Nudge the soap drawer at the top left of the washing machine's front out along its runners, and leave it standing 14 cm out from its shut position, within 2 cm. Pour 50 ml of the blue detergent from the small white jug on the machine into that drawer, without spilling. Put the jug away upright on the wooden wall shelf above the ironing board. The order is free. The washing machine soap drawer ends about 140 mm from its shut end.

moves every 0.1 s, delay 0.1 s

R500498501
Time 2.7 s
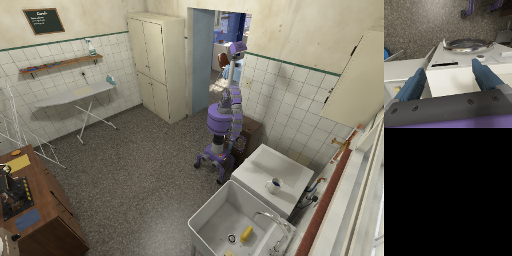C539 R596801548500600500566500575094e595695590

R500498501 B498497500
B493490500
B486480500
B479470500
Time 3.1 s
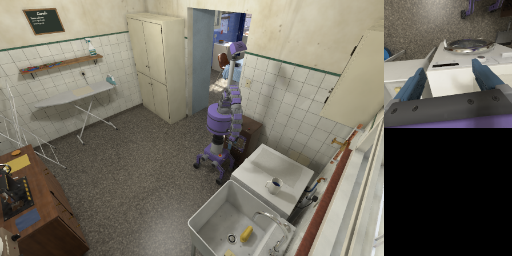C539 R592800548500600499566501575094e590695588

B473462501
B468455501
B464451500
B463449500
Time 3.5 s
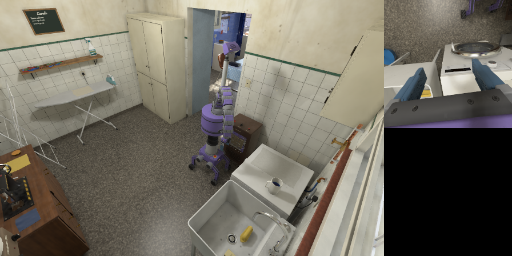C539 R569801541500600500566500575094e567696582

B463449501
B463450501
B466453500
B470459500
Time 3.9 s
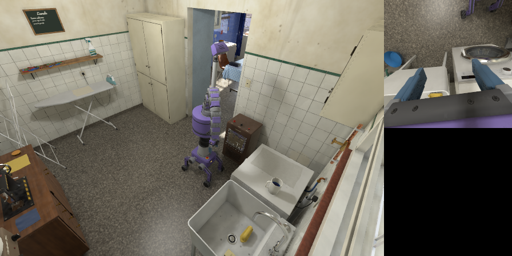C539 R542801535501600500566500576094e541695577

B475466500
B481474500
B488483500
hold
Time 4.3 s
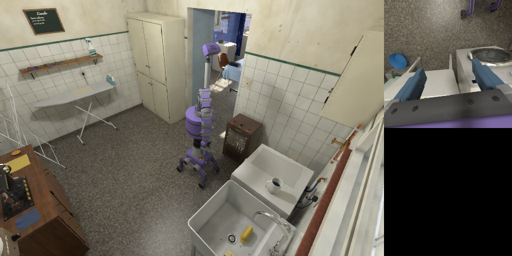C539 R528801531501600500566500576094e528694574

hold
hold
R510502508500502498500 B500499500
R519507513500505495500
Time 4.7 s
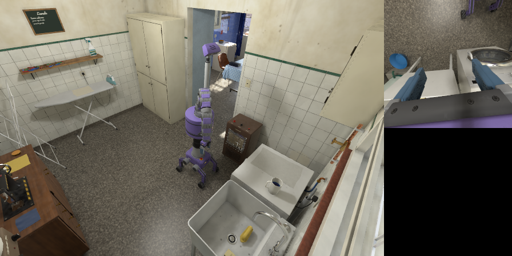C539 R531801533501600499566500575094e528694575

R531512519500507492500
R539514524500508491500
R544514527500509490500
R545514527500509490500
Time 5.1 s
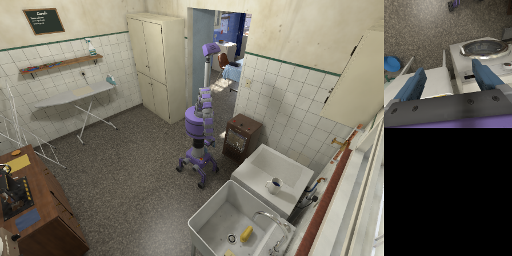C539 R546808543514599499574491566094e531696578

R544512527500509490500
R544512528500509490500
R544512526500510490500
R545513528500509489500
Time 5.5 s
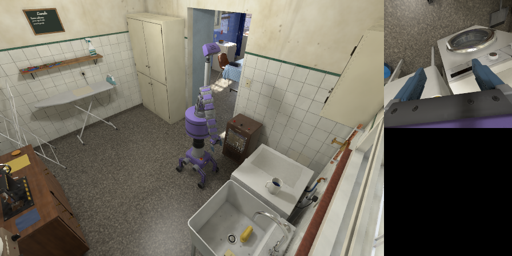C539 R568815556529596496581478554094e535700581

R545512527499509489500
R545512528500509490500
R544512526500509490500
R544513526500509489500
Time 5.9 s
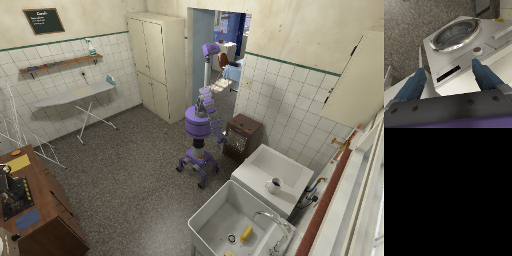C539 R585821566540591492584467544094e537709582

R545512526499509489500
R545512526499509490500
R545512528500509490500
R544513527499510489500
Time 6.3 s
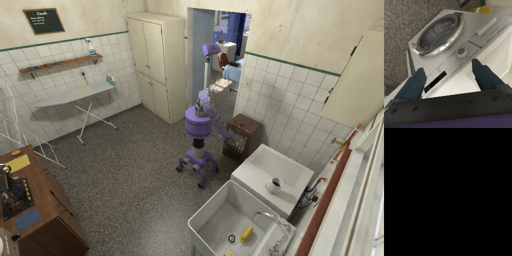C539 R606828579552584485583454530094e539724583

R544514526499510489500
R544514525499510488500e507556510
R541517522499511487500e515553510
R544518518500511486500e529545509
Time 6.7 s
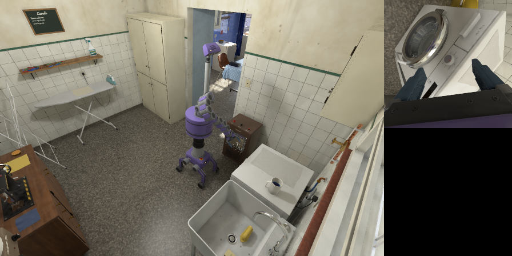C539 R621834588561575477579441519094e542747587

R539521516500512487500e537539509
R532520515499512486500e539537510
R530521513499513486500e543534514
R528522512500513487500e550529518
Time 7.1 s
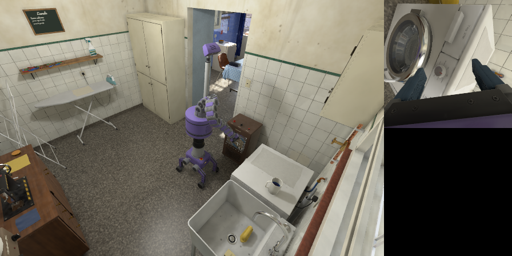C539 R638846594570561464566425503094e559763592

R527521511499512487500e554526523
R525520511499512488500e557523530
R523518510499511489500e559519535
R521517509499510490500e559516541
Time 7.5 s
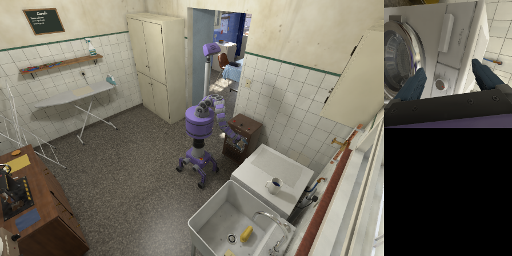C539 R649855598573549452552415493094e582773604

R520516509499510490500e559515548
R518516508499510491500e558516556
R518515508499510491500e558517565
R519514506499511490500e558522577
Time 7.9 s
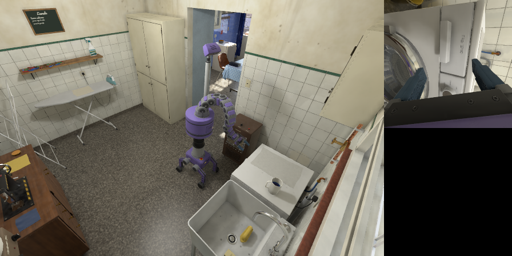C539 R657864602572539442538409487094e605780627

R521516507499512489500e555532589
R523516510499512489500e545538589
R521512511499511489500
R514509509500509492500
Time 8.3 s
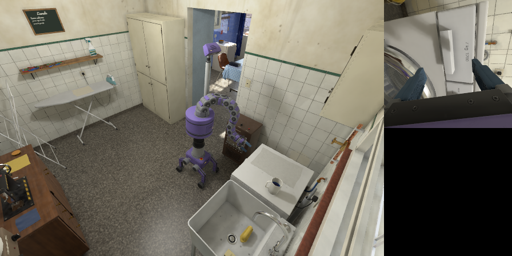C539 R667871605568527432521404483094e622795661

R505504506501505496500
R501500502
R499499500
hold
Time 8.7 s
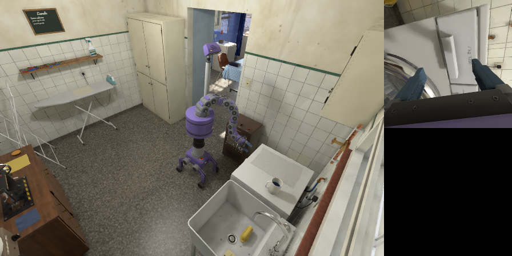C539 R668871606567526430518403481094e624799667

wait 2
R499498500
R499497501
hold
R499498500
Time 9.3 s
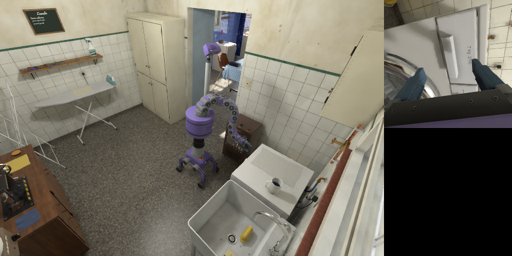C539 R668871606566526430518403481094e624798667

hold
R499498500500500500495
R502500495
R507501488
R512503482500499499495e507506481
R515503479e507506476
